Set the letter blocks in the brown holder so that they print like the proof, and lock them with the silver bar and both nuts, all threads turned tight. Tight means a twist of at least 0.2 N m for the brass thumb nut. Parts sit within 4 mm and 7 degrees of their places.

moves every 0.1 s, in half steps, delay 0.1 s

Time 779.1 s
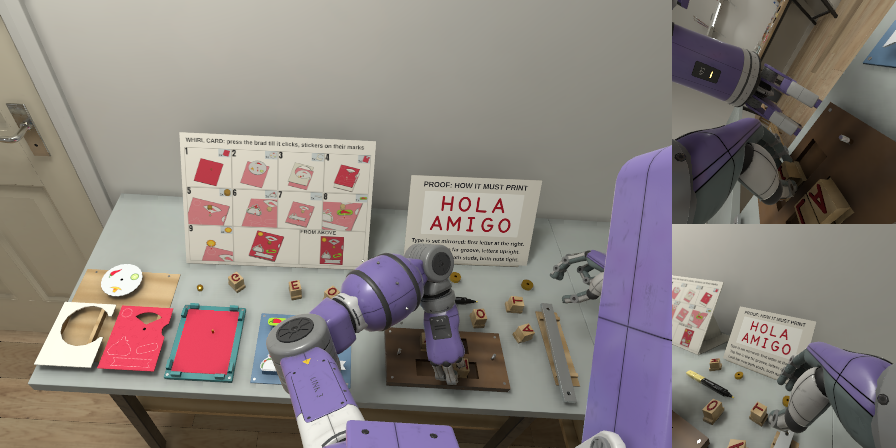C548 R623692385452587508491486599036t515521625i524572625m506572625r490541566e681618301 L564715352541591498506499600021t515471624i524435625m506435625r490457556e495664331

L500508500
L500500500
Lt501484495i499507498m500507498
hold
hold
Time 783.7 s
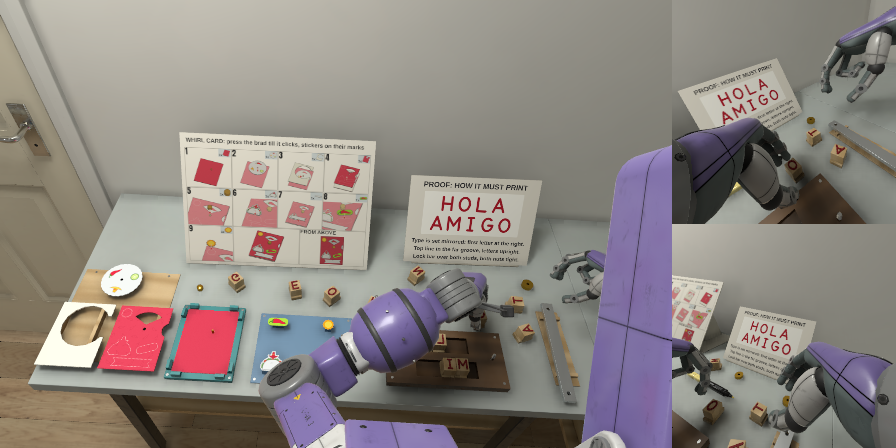C548 R623692385452587508491486599036t515521625i524572625m506572625r490541566e681618301 L581705375532594490472500404038t515479624i524427625m506427625r490460566e493677320

L505512509499458490500
L504522504500474494500
L503520500500486497500
hold
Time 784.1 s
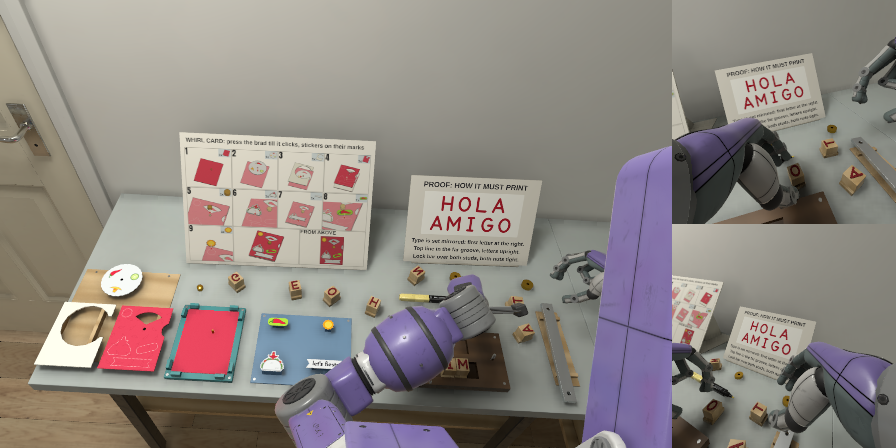C548 R623692385452587508491486599036t515521625i524572625m506572625r490541566e681618301 L582707377541591501505499400038t515479624i524427625m506427625r490460566e499683316

hold
hold
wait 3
L504514516
L507528527501500499500
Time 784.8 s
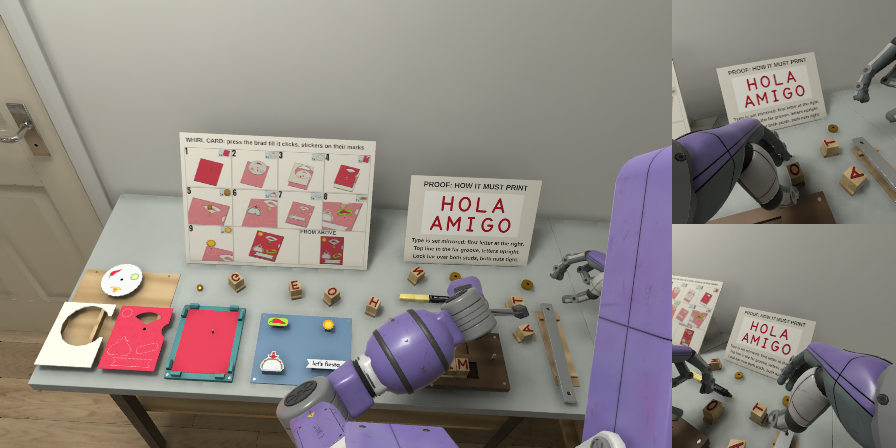C548 R623692384452587508491486599036t515521625i524572625m506572625r490541566e681618301 L582708377542591502507500400038t515479624i524427625m506427625r490460566e500684315

L511534526e510500504
L511532517t500497500i500501500m500503500
L511528509t500495500i500507500m500508500
L511524503i500509500m500505500
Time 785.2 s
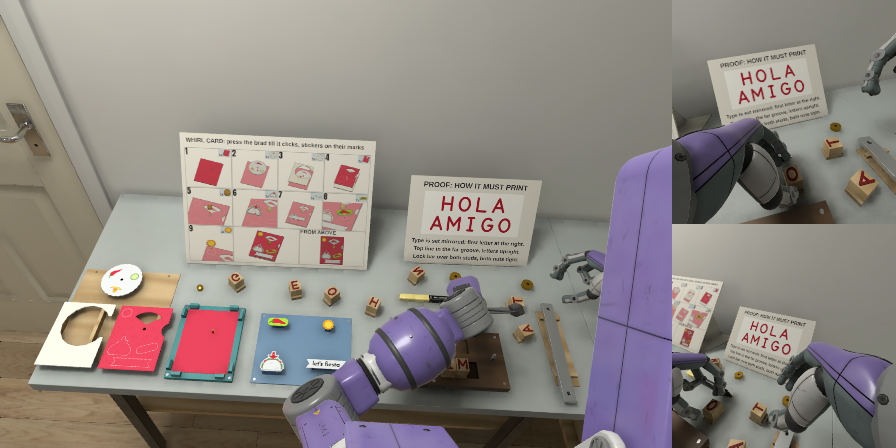C548 R623692385452587508491486599036t515521625i524572625m506572625r490541566e681618301 L585715382542591503507500400035t515478624i524428625m506429625r490460566e502684316

L508514500t500496500i500504500m500505500
L503506500t500497500i500504500m500504500
Lt500497500
Lt501497499i500501500m500502499
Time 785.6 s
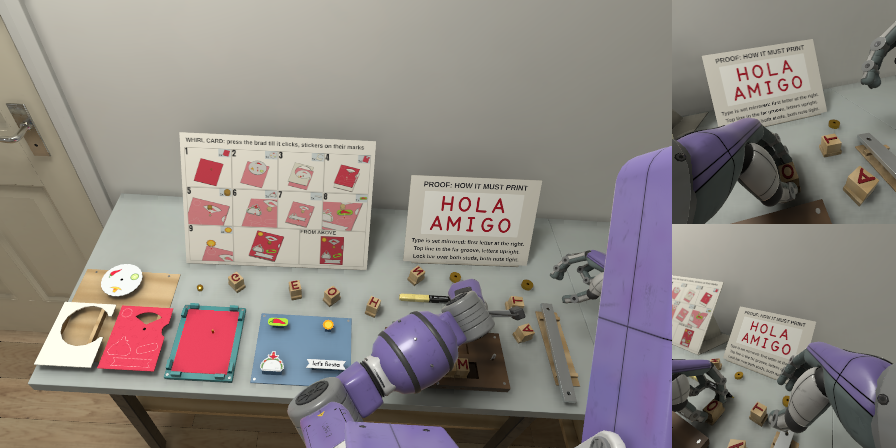C548 R623692385452587508491486599036t515521625i524572625m506572625r490541566e681618301 L586717383542591503507500400024t515474624i524435625m506435625r490460566e504685315

Lt502486496i499505498m500506497r500500498
Lt502476492i498510496m500510495r500500497
L500496500m500510496r500500497
L497476497t502476492i498511497m500511496r500500497
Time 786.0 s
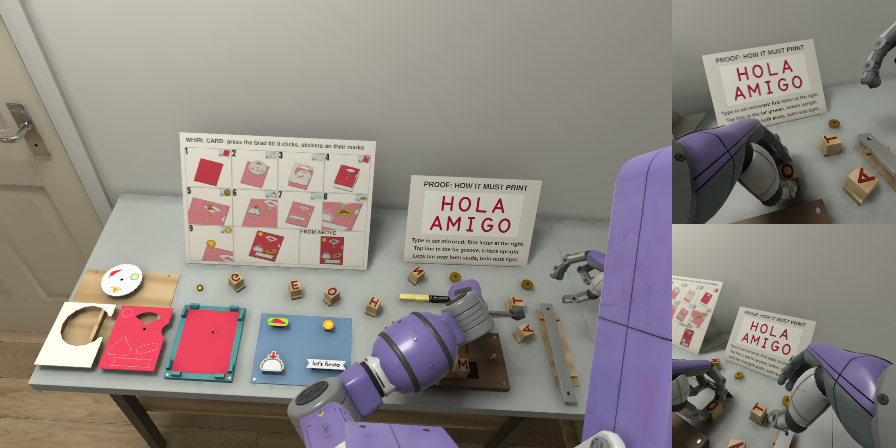C548 R623692385452587508491486599036t515521625i524572625m506572625r490541566e681618301 L586717382542591503507500400021t515472623i523436625m506436625r490459563e504685315

L493454493m499512496r500500497
L478448480500504500500r500500497
L460452461500508500500t502479493i499511497m499511496r500499497
L442470442500512500500t501481494i499510497m500510496r500499497e423492477
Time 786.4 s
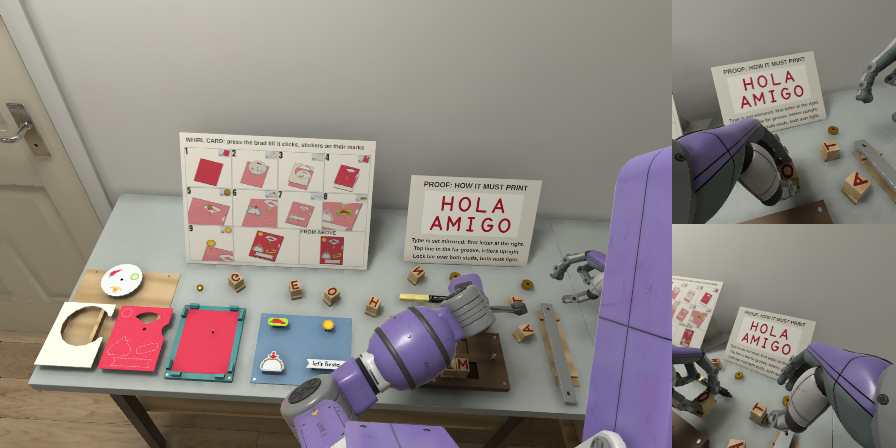C548 R623692385452587508491486599036t515521625i524572625m506572625r490541566e681618301 L584710380542591503506500400021t515471624i523436625m506436625r490459560e501684316

L435484432500514500500t501483495i499509498m500509497
L443502441500512500500t501484496i499508498m500508497r500499498
L458516457497510500500t501485496i499507498m500507497
L478530477t500486496r500499499
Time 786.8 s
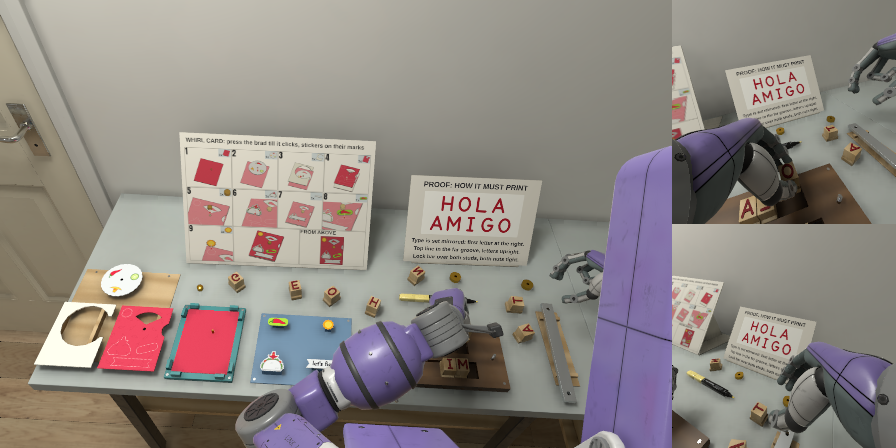C548 R623692384452587508491486599036t515521625i524572625m506572625r490541566e681618301 L571706367542591500497501400021t515472624i523436625m506436625r490458557e486683309

L492534491t500487496i500506498m500506497
L499526499t500488497
hold
Lt501486496m500507497
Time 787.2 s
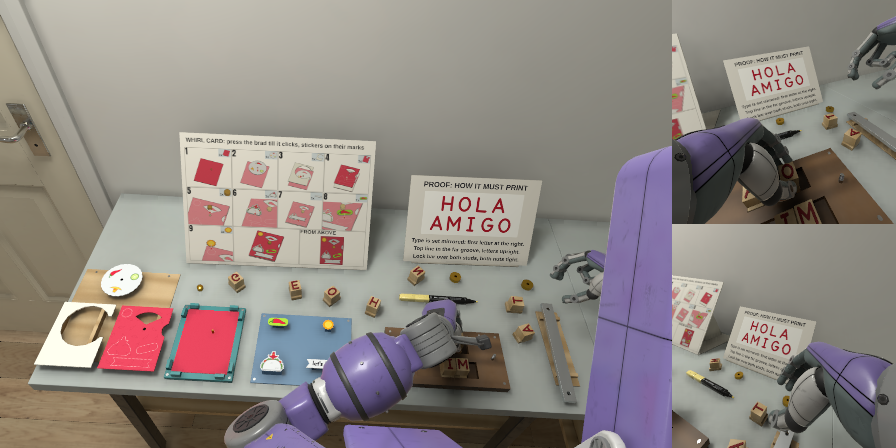C548 R623692385452587508491486599036t515521625i524572625m506572625r490541566e681618301 L569711365542591498495500400022t514472624i524436625m506435625r490457556e482683305

Lt501484495i499506498m500508497
Lt501483495i499508498m499509497
Lm499509497
Lt501483495
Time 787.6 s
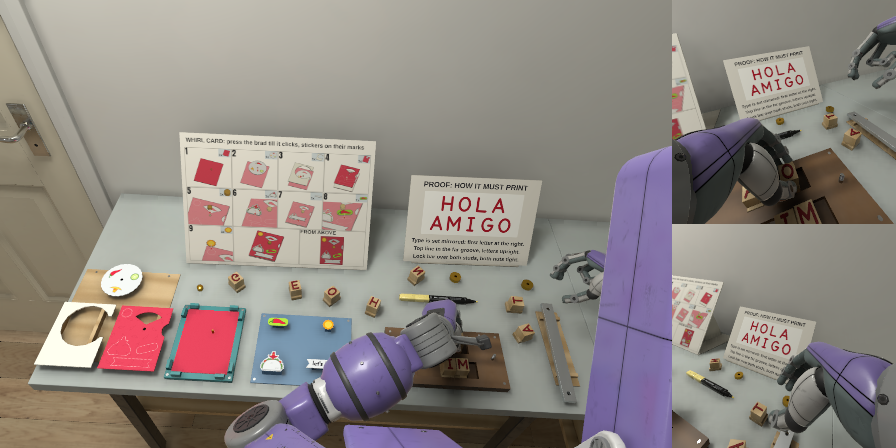C548 R623692385452587508491486599036t515521625i524572625m506572625r490541566e681618301 L569712365542591498495500400021t514472624i524436625m506435625r490457556e482683305

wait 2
L499500501500498500500t502484496
L493502504500496497500
L490504504500494497500
L490506504499494499500t501485496i499507498m500508498
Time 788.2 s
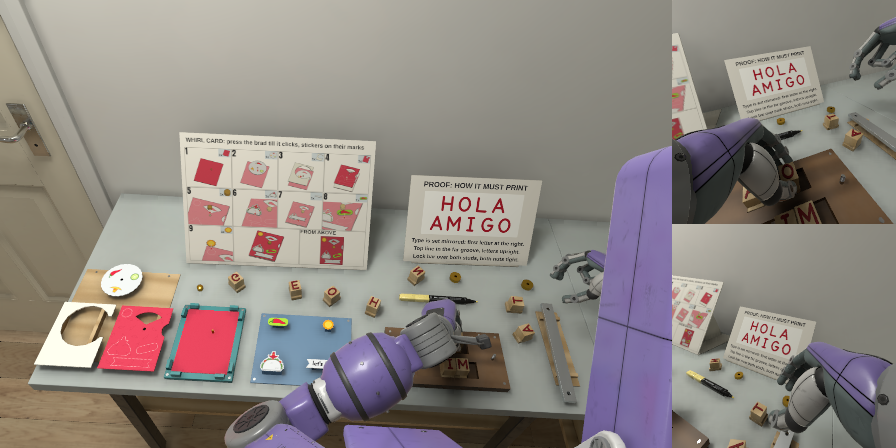C548 R623692385452587508491486599036t515521625i524572625m506572625r490541566e681618301 L569712365543590498497500400021t515472624i524436625m506436625r490457556e482683305

L494508503m500507498
L497510503t501486496i499506498
L499512501t501487496
L500514500t501488497i499505499m500506498
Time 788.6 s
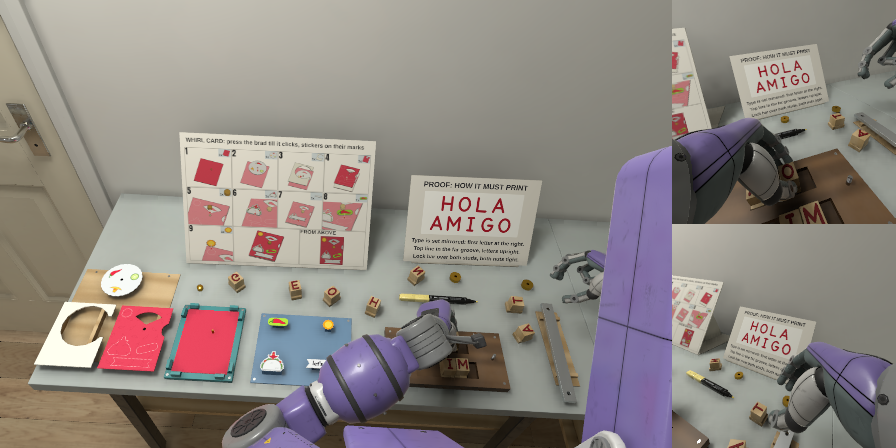C548 R623692385452587508491486599036t515521625i524572625m506572625r490541566e681618301 L567713366544590499499499400021t515472624i524436625m506436626r490457556e481684304

L500512500
L500512500t501486497
L500510500
L500500500t501487497
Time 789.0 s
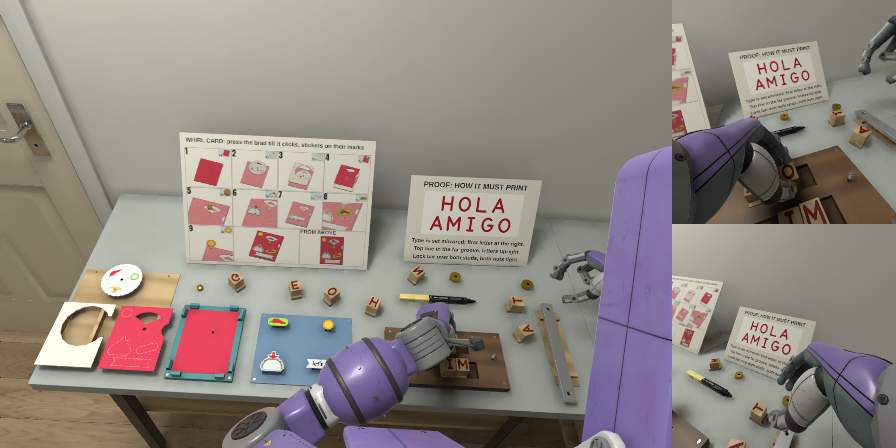C548 R623692385452587508491486599036t515521625i524572625m506572625r490541566e681618301 L567715366544590499499499400022t515473624i524436625m507436625r490457556e481684303

hold
hold
hold
hold
hold
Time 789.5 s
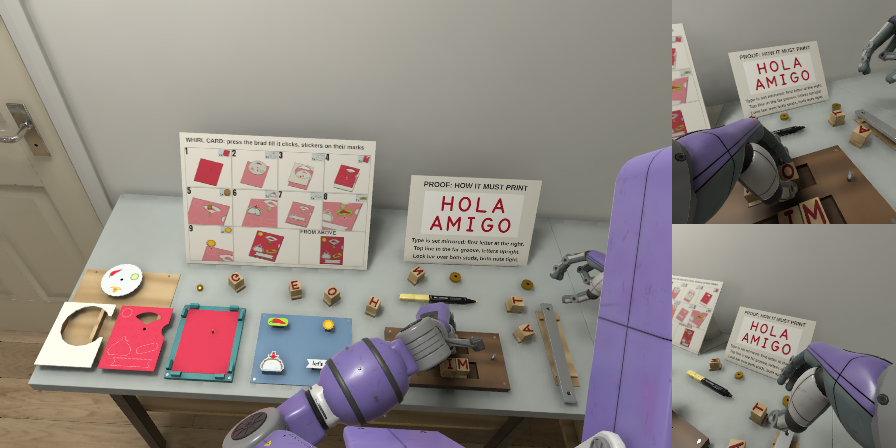C548 R623692384452587508491486599036t515521625i524572625m506572625r490541566e681618301 L567715366544590499499499400022t515472624i524436625m507436626r490457556e482684303

Lt500490498i499504499m499505498
Lt500496499i500502499m500502499
Lt500501500i500499500m500499500
hold
Lt500501500i500498500m500498500
Lt500502500i500497500m500498500
Lt500504500i500495500m500495500
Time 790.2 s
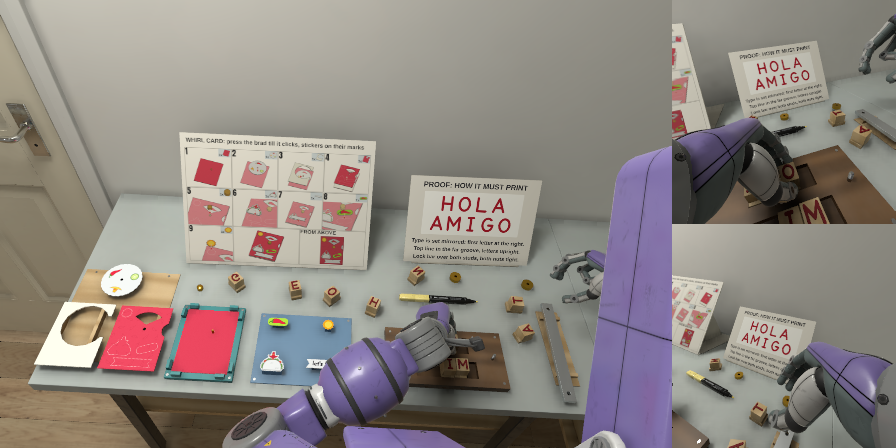C548 R623692385452587508491486599036t515521625i524572625m506572625r490541566e681618301 L567715366544590499499499400025t515475625i524435625m507434626r490457556e482684303

Lt500504500i500495500m500495500r500502505
Lt500502500r500503506
Lr500502506
Lr500500505
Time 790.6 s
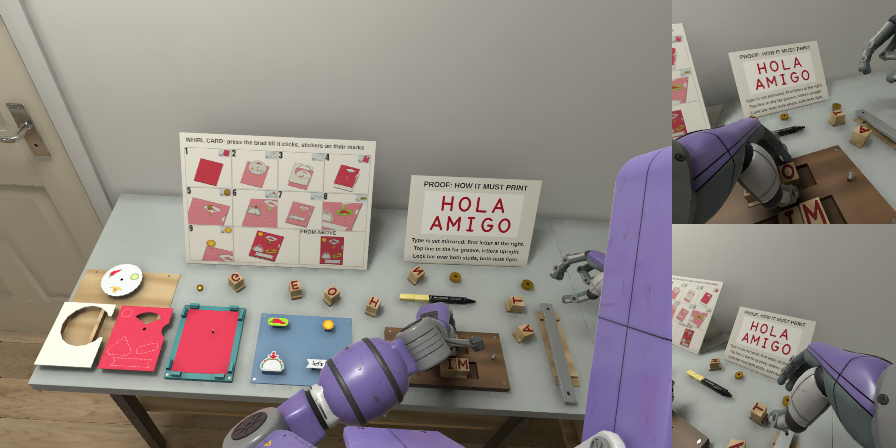C548 R623692385452587508491486599036t515521625i524572625m506572625r490541566e681618301 L567715366544590499499499400034t515478624i524429625m507429626r490459560e482684303

L500498500r500500504
hold
hold
L500498500
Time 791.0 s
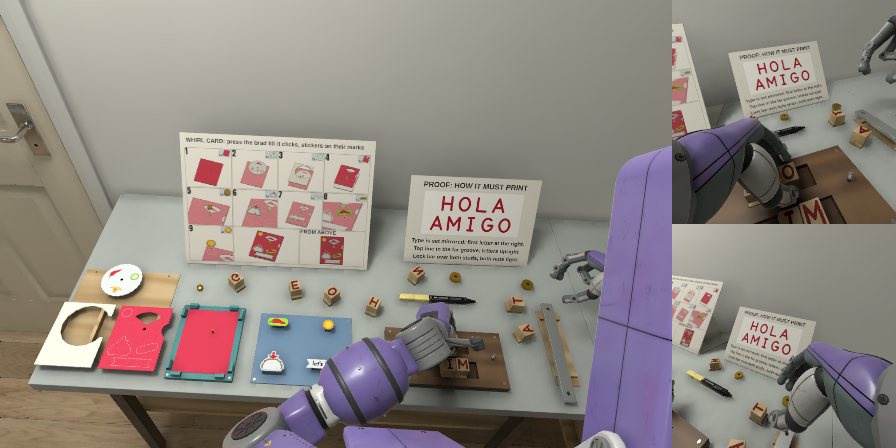C548 R623692385452587508491486599036t515521625i524572625m506572625r490541566e681618301 L567715366544590499499499400035t515478624i524429625m507429626r490460566e482684303

L500480500
L497456500t500501500i500498500m500499500
L484444507500504500500
L464448518500510500500i500499500
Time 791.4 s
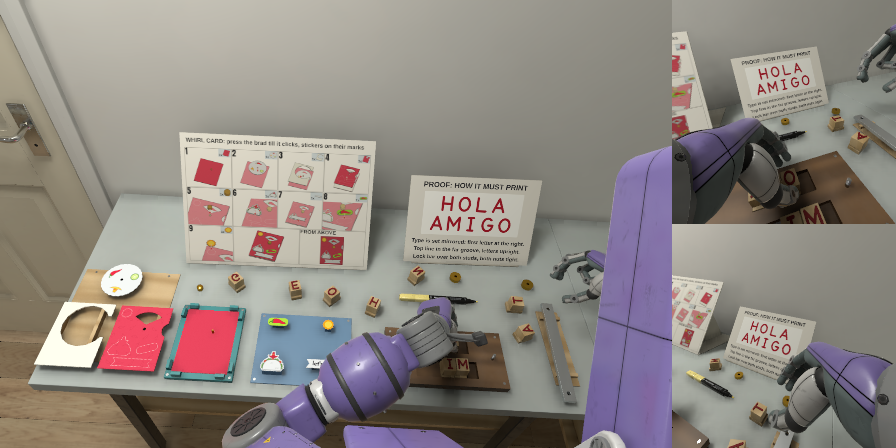C548 R623692385452587508491486599036t515521625i524572625m506572625r490541566e681618301 L567709366544590499499499400036t515479624i524428625m507428626r490460566e481684304

L433468534500520500500
L403492549500530500500
L384502559500534500500
L374504563500536500500
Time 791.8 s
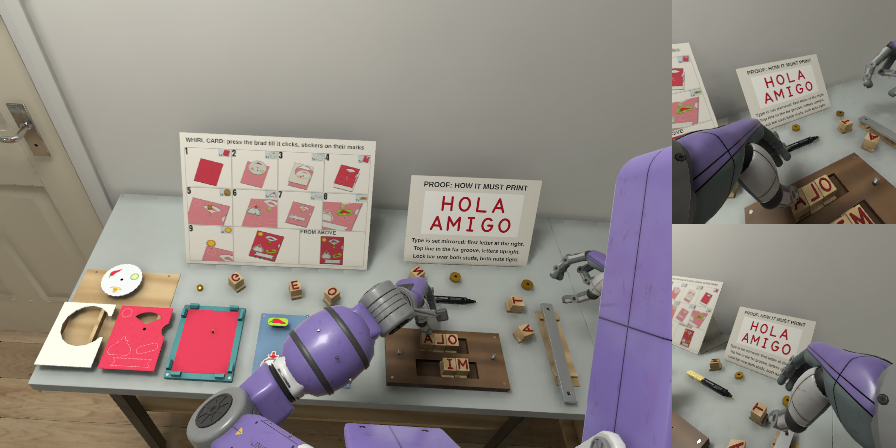C548 R623692384452587508491486599036t515521625i524572625m506572625r490541566e681618301 L554704372543590493486499401037t515479624i524427625m507428626r490460566e471674306

L381502559501534501500
L396502553503530500500
L421510540501522499500
L453522523500514500500
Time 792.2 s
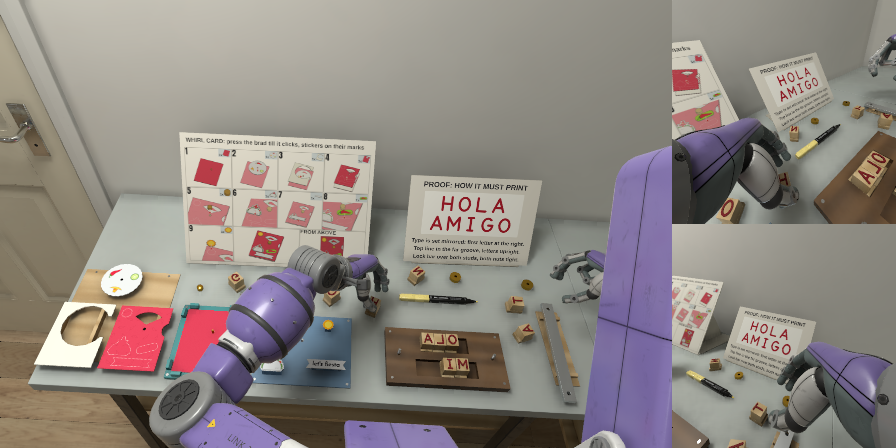C548 R623692385452587508491486599036t515521625i524572625m506572625r490541566e681618301 L527705385539590483461500408037t515479624i524427625m507428626r490460566e461663307

L479520509500508500500
hold
hold
hold
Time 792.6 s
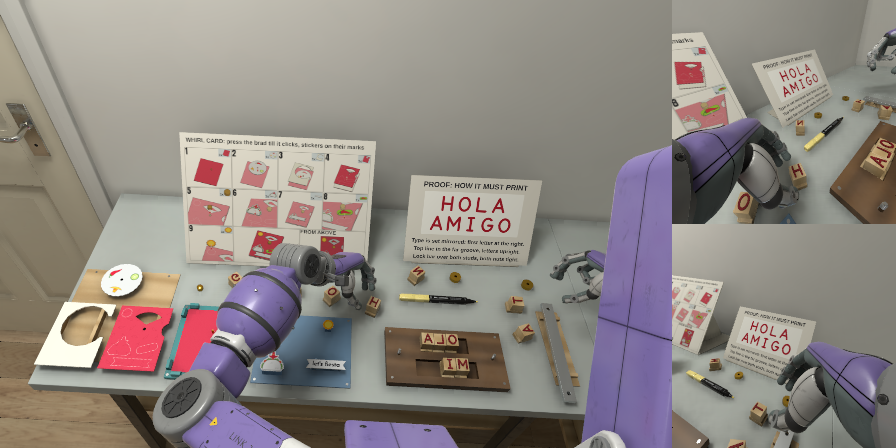C548 R623692385452587508491486599036t515521625i524572625m506572625r490541566e681618301 L523708387539590481456500410037t515479624i524427625m507428626r490460566e462663307

hold
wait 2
L513514507501500501500
L524528516
L528534515
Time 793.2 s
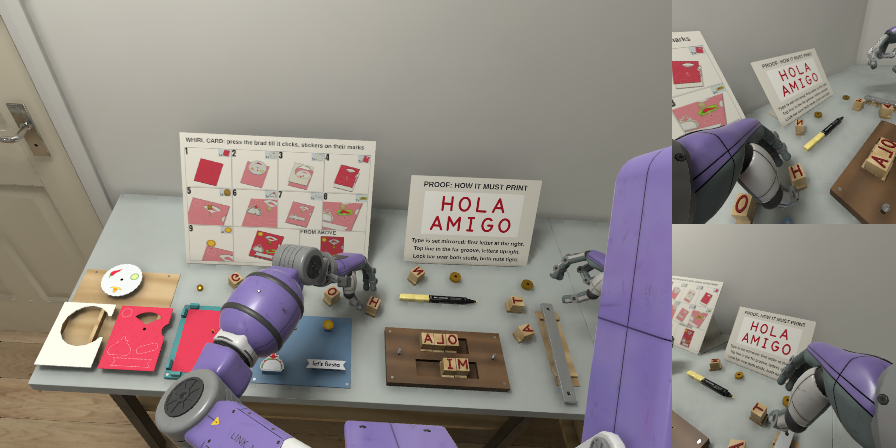C548 R623692384452587508491486599036t515521625i524572625m506572625r490541566e681618301 L524709387538590482456500410037t515479624i524427625m507428626r490460566e462663308

L521532507500500503500t500497500i500503500m500504500
L516530499t500494500i500505500m500506500
L510526496i500505500m500506500
L507516496t500495500i500505500m500506500
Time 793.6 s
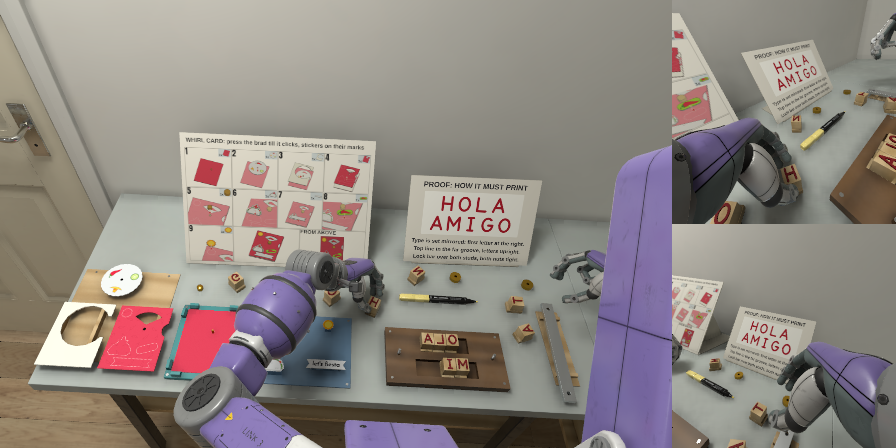C548 R623692385452587508491486599036t515521625i524572625m506572625r490541566e681618301 L529716389537591481456500410029t515475624i524431625m507432626r490460566e467667310

L503506500t500496500i500505500
Lt501491498i499504499m499505498r500500499
Lt502481494i499508498m499509496r500500497
Lt502478492i498509497m499510495
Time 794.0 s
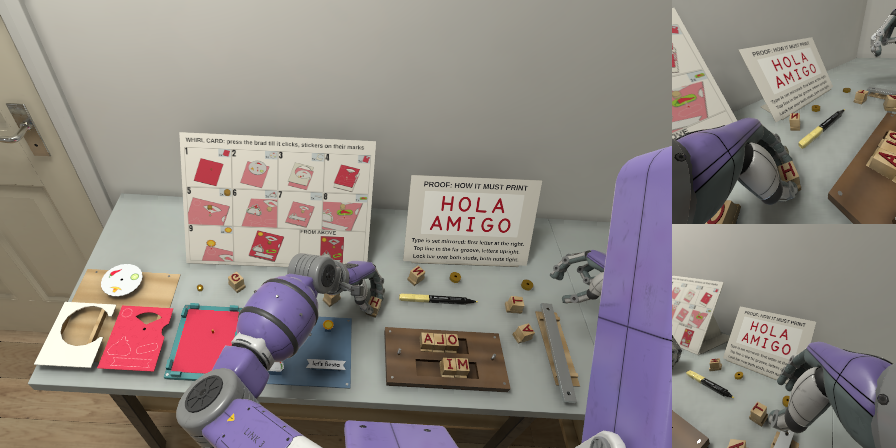C548 R623692384452587508491486599036t515521625i524572625m506572625r490541566e681618301 L529717389537591482456500410022t515472625i524435625m506436626r490460565e468668310

Lt501482494i499508497m500509496r500500497
L500496500t501483495i499509497r500500497
L500474500i499509498e489484503
L500448500r500500497
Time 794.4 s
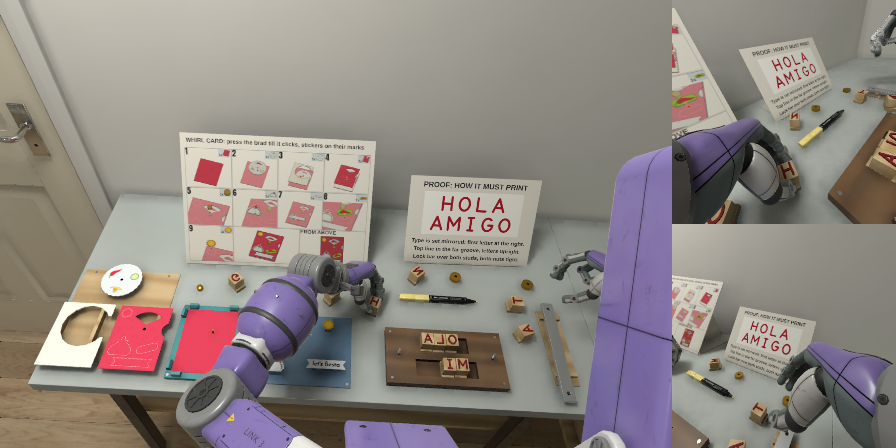C548 R623692385452587508491486599036t515521625i524572625m506572625r490541566e681618301 L529717389537591482456500410021t515471624i524435625m506436625r490460561e467668310

L501430499
L507426496t501484496i499508498m499509497r500499497
L527434485499494499500i499507498m499508497
L550448471499486499500t501485496
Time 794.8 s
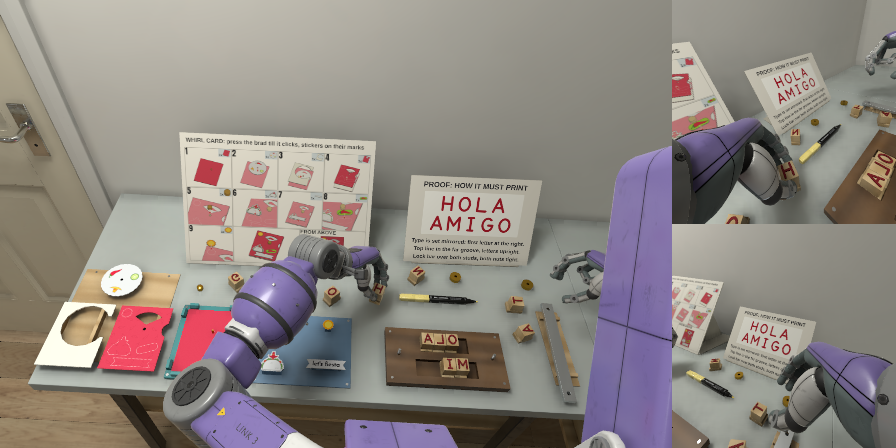C548 R623692385452587508491486599036t515521625i524572625m506572625r490541566e681618301 L530703388537591482457500410021t515472624i524435625m506436625r490459558e464662311

L583472453500478500500t501486496r500499499
L607492441500472500500t500487496i499506498m500507497
L624500433499470499500t500488497m500507498r500499499
L621500436500468497500m500506498r500499499
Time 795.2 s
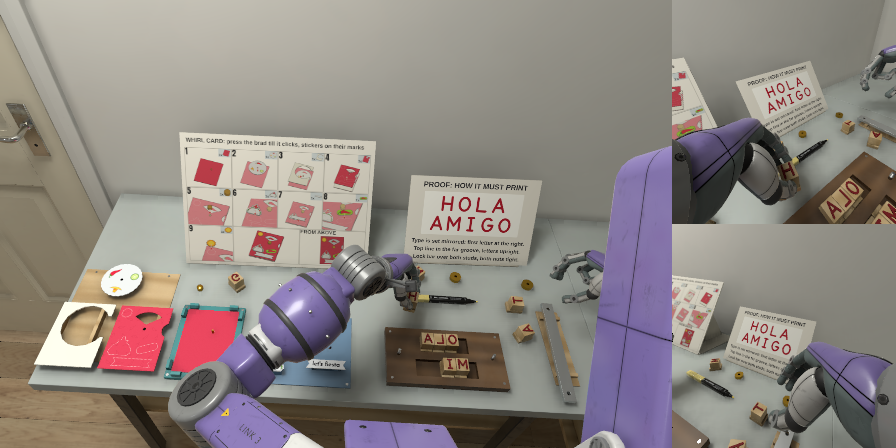C548 R623692384452587508491486599036t515521625i524572625m506572625r490541566e681618301 L549698378540591488472500404022t515472624i523435625m506436625r490458556e465664311

L611504440500470497500t501486497m500507498
L600514445500472497500
L570536463500480500500e562546498
L537556481500490500500e534530487
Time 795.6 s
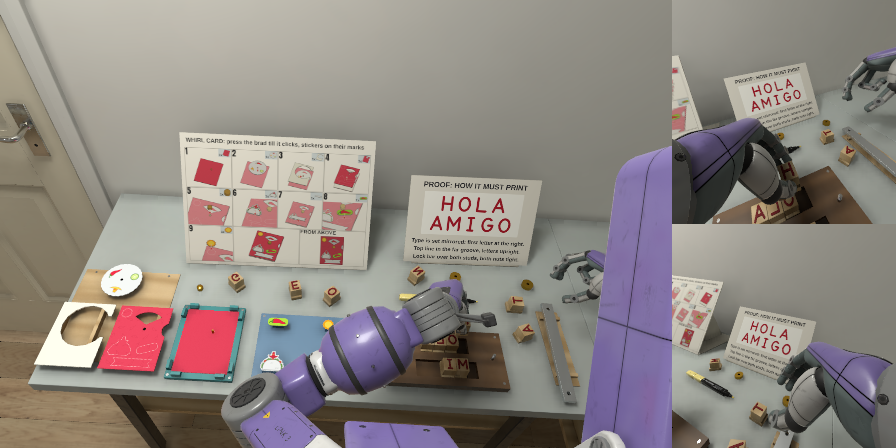C548 R623692385452587508491486599036t515521625i524572625m506572625r490541566e681618301 L572700366543590497492500400022t514472625i523435625m506436626r490457556e481677313

L513560493t501488497i500505499e512522480
L503550497t501489497m500506498e505514482
L500532500t500490497i500504499
Lt500491498
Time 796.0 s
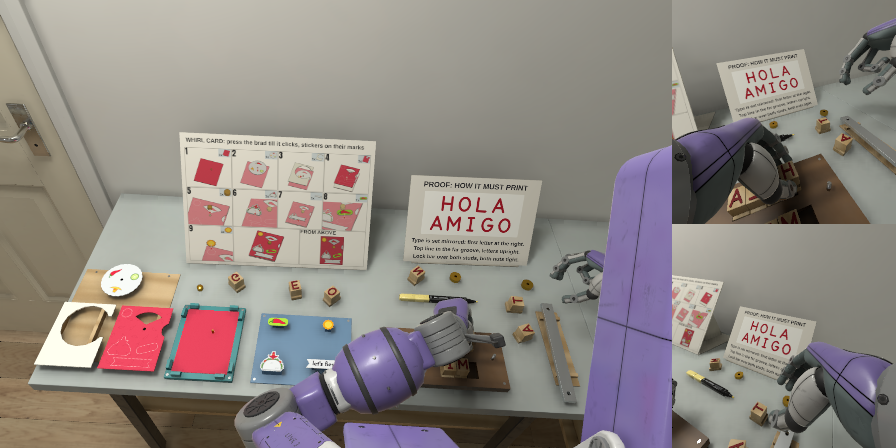C548 R623692385452587508491486599036t515521625i524572625m506572625r490541566e681618301 L574710365543590498495500400022t514472625i524435625m506435626r490457556e485682310

Lm500505498
hold
hold
hold
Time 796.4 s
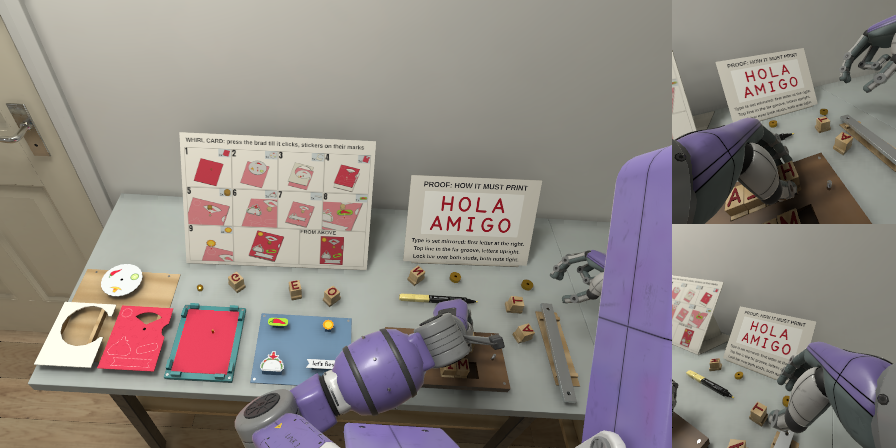C548 R623692385452587508491486599036t515521625i524572625m506572625r490541566e681618301 L574711365543590498495500400022t514472625i524435625m507435626r490457556e485682309

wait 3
L499502501499500501500
L494504503497500503500
L493506504496500504500
L493508504496500504500t502490497i499503499
L496508501
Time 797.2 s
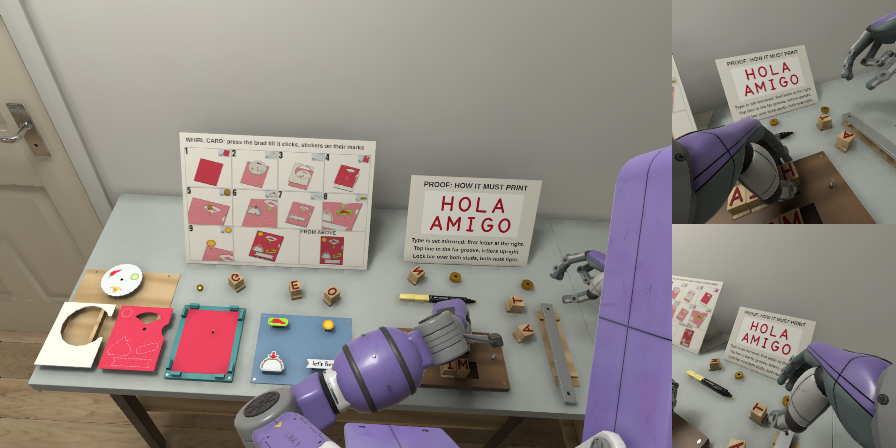C548 R623692385452587508491486599036t515521625i524572625m506572625r490541566e681618301 L573712366541591496495498400022t514472625i524435625m507435626r490457556e485682310

L497510500
L499512501t501488497i499506499m499507497
L500512500t501486497i499507499m499508497
L500512500t501485496i499507498
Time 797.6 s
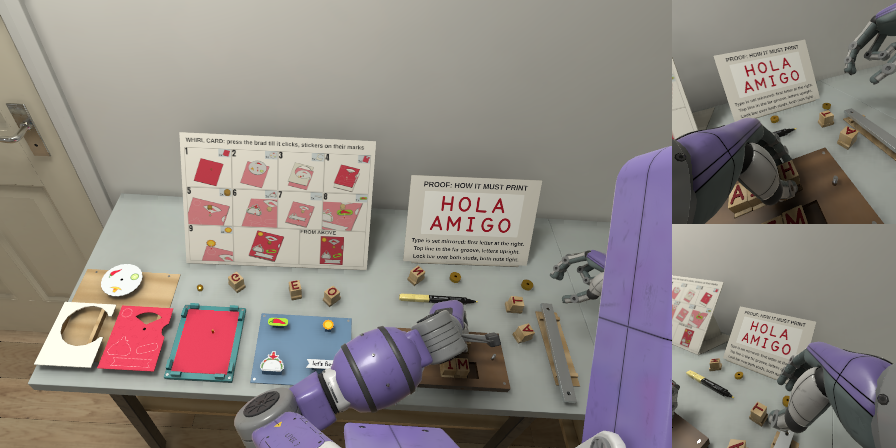C548 R623692384452587508491486599036t515521625i524572625m506572625r490541566e681618301 L573714366540591495495497400022t515472624i523435625m507436626r490457556e485682310

L500512500
L500510500t501486496i500506498
L500500500t500487497i500504499m500506498
hold
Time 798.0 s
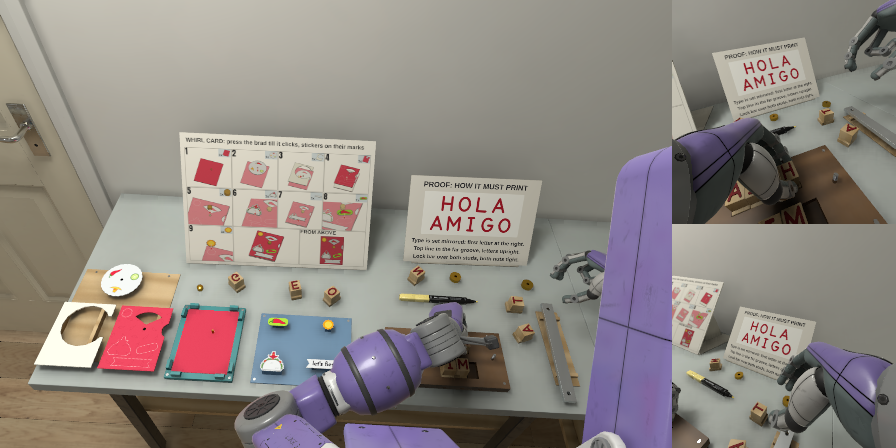C548 R623692384452587508491486599036t515521625i524572625m506572625r490541566e681618301 L573716366541591495495497400021t515472624i523436625m506436625r490457556e485682309

hold
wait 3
Lt501490497i499503499m499505498
L499500501t500497500i500501500m500502500
Lt500501500i500499500m500499500
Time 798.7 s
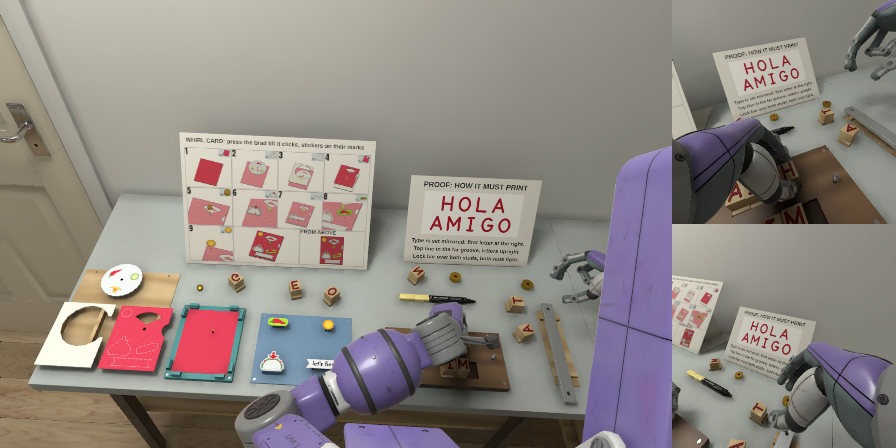C548 R623692384452587508491486599036t515521625i524572625m506572625r490541566e681618301 L573715366541591495495497400022t515472624i524435625m506436626r490457556e485682309

Lt500501500i500499500m500499500
L500500500t500501500i500498500m500498500
Lt500502500i500497500m500497500
Lt500505500i500495500m500493500r500501502
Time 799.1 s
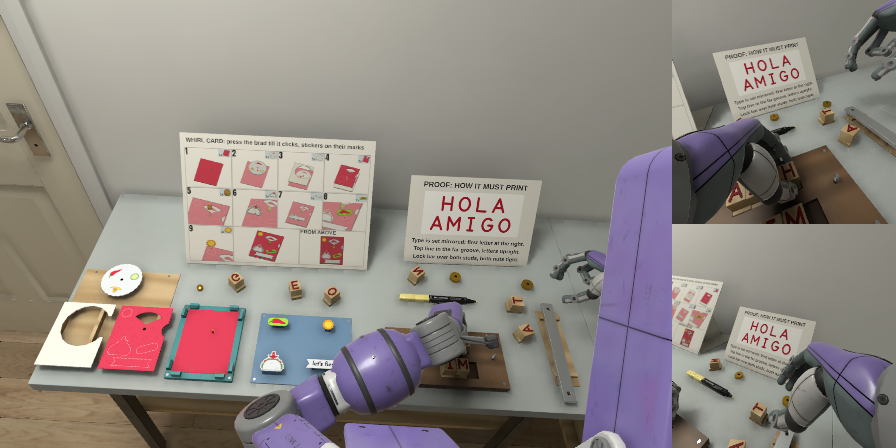C548 R623692385452587508491486599036t515521625i524572625m506572625r490541566e681618301 L573715366540591495495497400026t515475625i524434625m506434626r490457556e485682309

Lt500504499r500501505
Lt500502499m500497499r500501505
Lr500501506
Lt500499500r500501505
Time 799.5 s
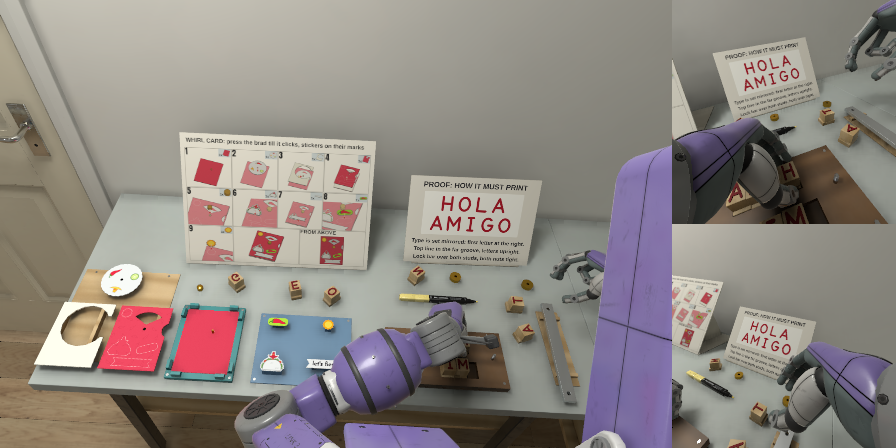C548 R623692385452587508491486599036t515521625i524572625m506572625r490541566e681618301 L573715366540591495495497400035t515478624i524429625m506428625r490458560e485682309

Lr500501504
hold
Lr500500501
L500494500r500500501
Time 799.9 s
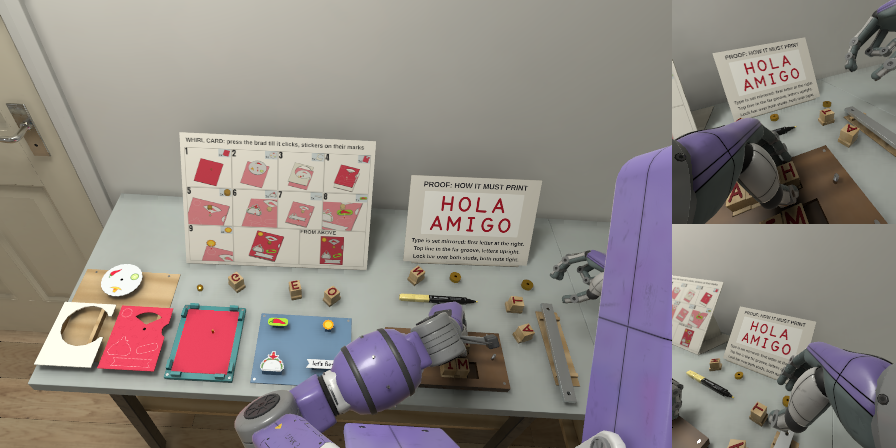C548 R623692385452587508491486599036t515521625i524572625m506572625r490541566e681618301 L573715366540591495495497400034t515478624i524429625m506428625r490460565e485682309

L500474500
L499452501t500502500i500498500m500499500
L481444507500496506500
L460450513501492510500
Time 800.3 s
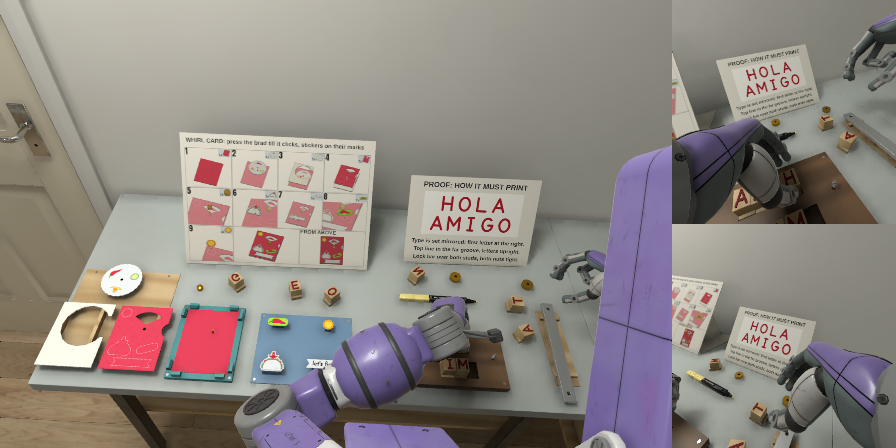C548 R623692385452587508491486599036t515521625i524572625m506572625r490541566e681618301 L573710366541591495495497400035t515478624i524428625m506428625r490460566e485681310

L427470525500486517500
L400488535500480523500e459466506
L382498539498476527500e453464503
L375500543498474530500e456464501
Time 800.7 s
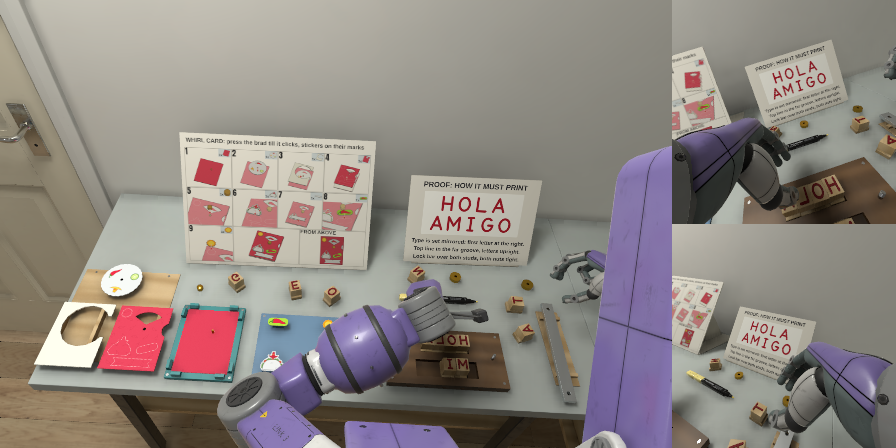C548 R623692384452587508491486599036t515521625i524572625m506572625r490541566e681618301 L559704371530595499505497400037t515479624i524427625m506428625r490460566e479676313

L375502543497474531500e465468501
L377500546495474530500e469468502
L376502544494474528500e474470505
L379500544494474528500e479472507
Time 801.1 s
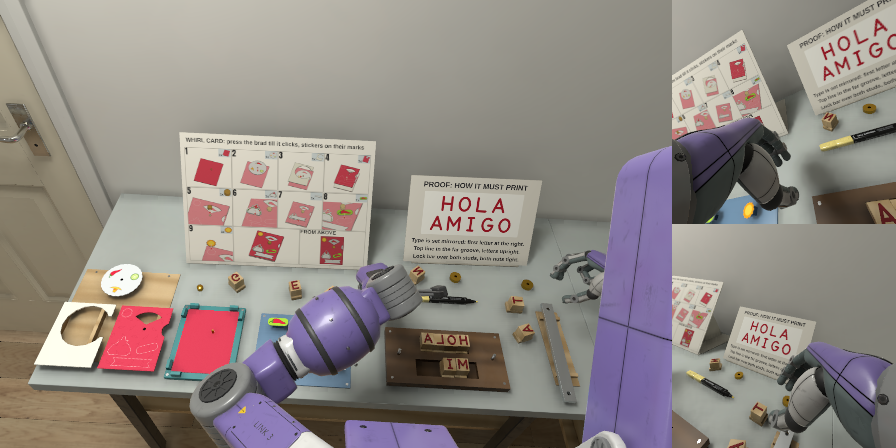C548 R623692384452587508491486599036t515521625i524572625m506572625r490541566e681618301 L528704381508600500526498404037t515479624i524427625m506428625r490460566e471669313

L375500546491472528500e486472508
L377500546491474528500e493474513
L377502546490474527500e495476515
L376504544487474527500e502478520
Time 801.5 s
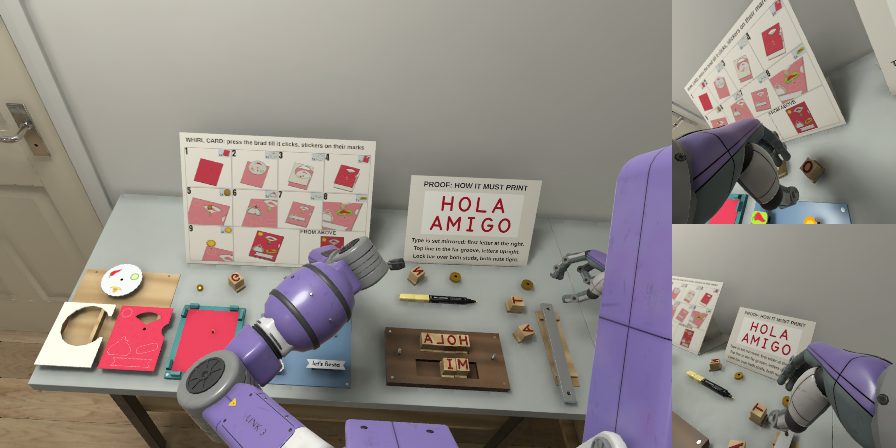C548 R623692385452587508491486599036t515521625i524572625m506572625r490541566e681617301 L502704390489599493545499411037t515479624i524427625m506428625r490460566e468663314

L375500546487474527500e509476527
L380502546485476525500
L386504543485476522500
L399504539488478520500
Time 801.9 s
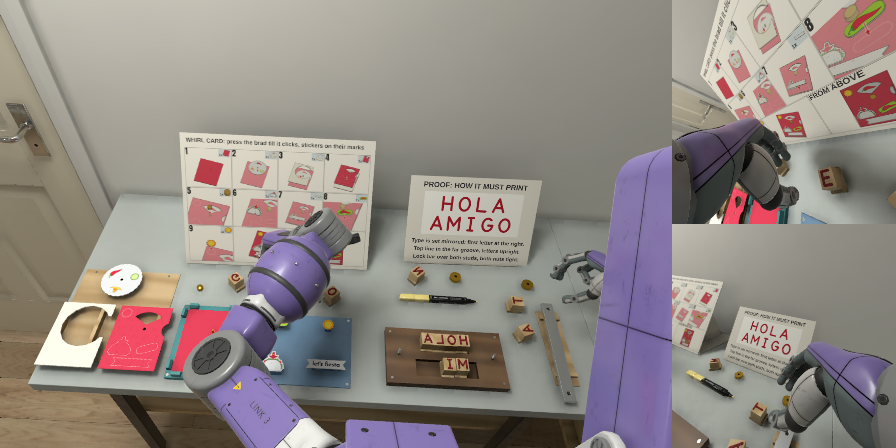C548 R623692384452587508491486599036t515521625i524572625m506572625r490541566e681618301 L475704399474594478561498421037t515479624i524427625m506428625r490460566e469658320

L427514528491484517500
L459522518496492510500
L483516508499498504500
hold
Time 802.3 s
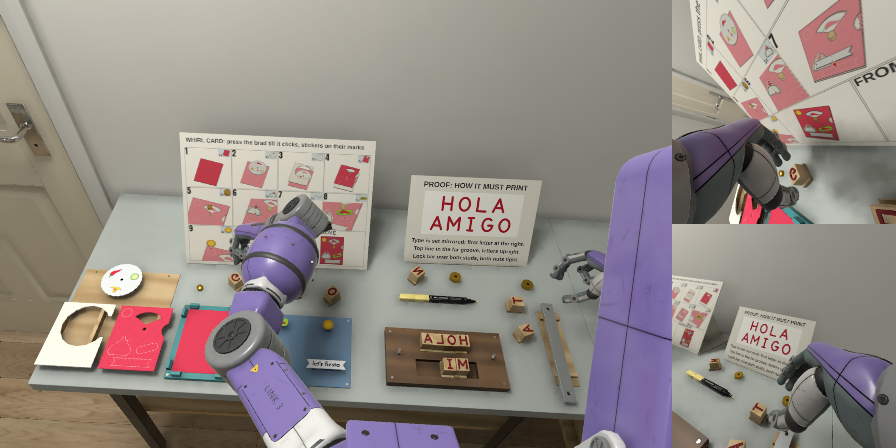C548 R623692385452587508491486599036t515521625i524572625m506572625r490541566e681618301 L461707403469590469569499428037t515479624i524427625m506428625r490460566e476656326

L501502501
hold
hold
hold
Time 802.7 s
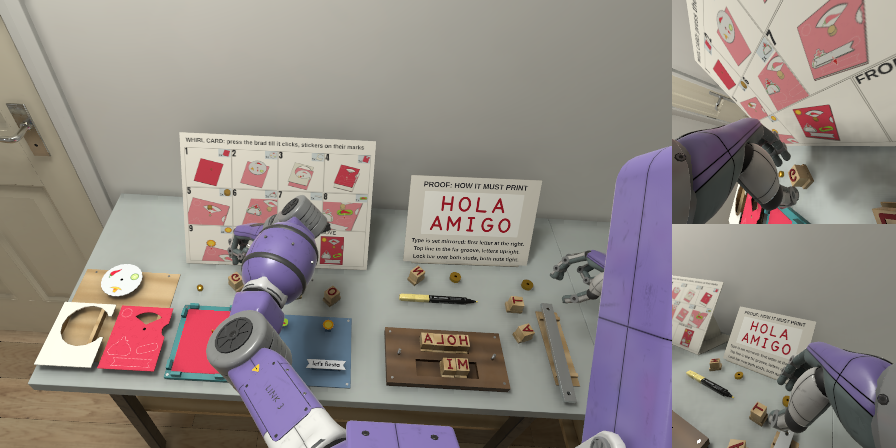C548 R623692384452587508491486599036t515521625i524572625m506572625r490541566e681618301 L461707403468590470569500428037t515479624i524427625m506428625r490460566e476656327

hold
L489514503
L476530504500502500500
L474536502
L479532498t500497500i500502500m500502500
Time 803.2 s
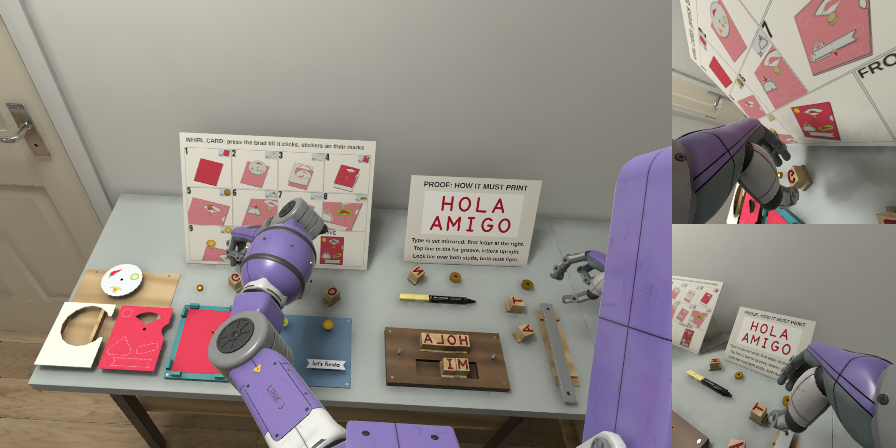C548 R623692384452587508491486599036t515521625i524572625m506572625r490541566e681618301 L459710404468590470569500427037t515479624i524427625m506428625r490460566e477656327

L486530494t500495500i500508500m500504500
L490526493i500507500
L494514494t500496500m500504500
L497506497t500497500i500504500m500504500
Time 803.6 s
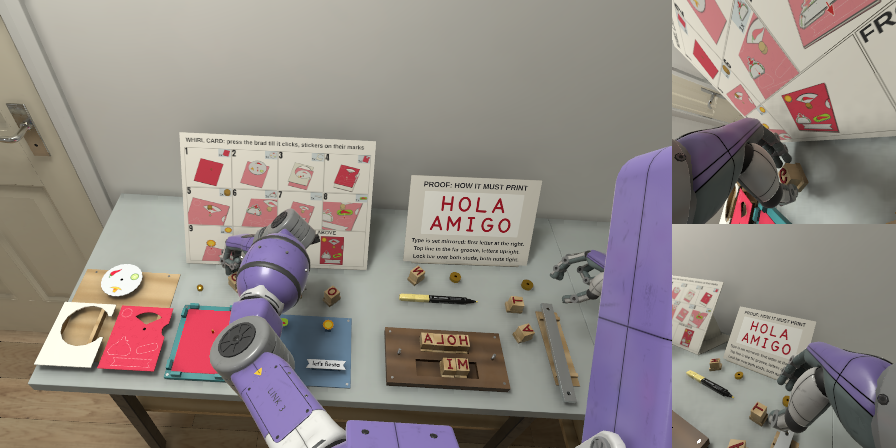C548 R623692384452587508491486599036t515521625i524572625m506572625r490541566e681618301 L456716403468590470568500427030t515476624i524432625m506430625r490460566e477658326

Lt500497500m500504500
Lt500501500i499500500m500501500
Lt501490498i499504499m500503499r500500499
Lt502480494i499509497m499507497r500500497
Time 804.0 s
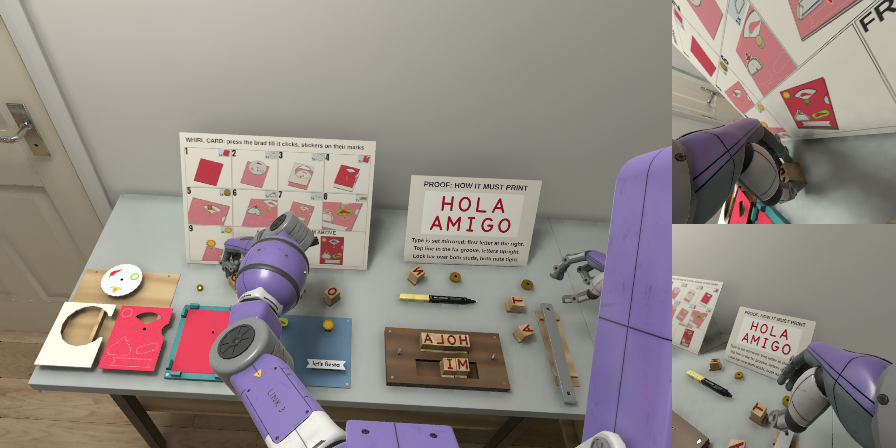C548 R623692384452587508491486599036t515521625i524572625m506572625r490541566e681618301 L455717403468590470568500427025t515474624i524435626m506434625r490460566e477659325

L500496500t503475492i499512496m499510496
L501474499500502500500t503478492r500500497
L506452497500506500500i498513496m500511496r500500497
L519448490500522500500t502479493i498512496r500500497e454482475
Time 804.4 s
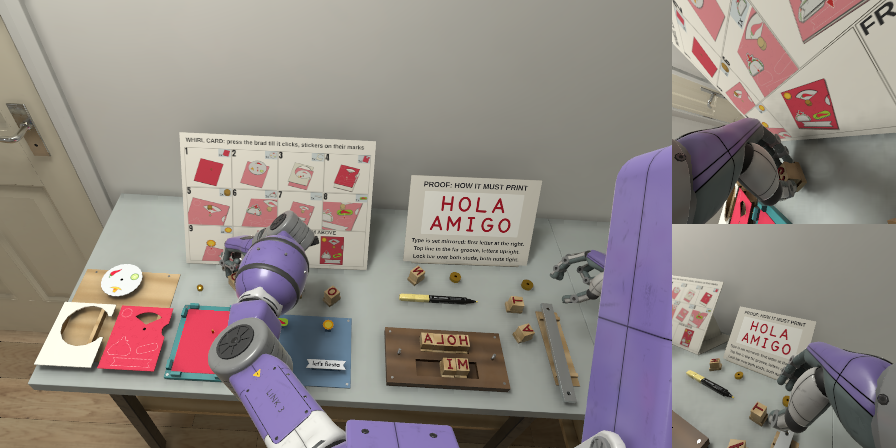C548 R623692385452587508491486599036t515521625i524572625m506572625r490541566e681618301 L455716403468590470568500426021t515471624i524436625m506435625r490460563e476658325

L537460481500540500500t502480494r500500497
L554480470500558500500t502481495i498511497m499509497r500499497
L567492463500572500500t502482495i499510497m499508497
L573498458500580500500t502483495i499509497r500499498
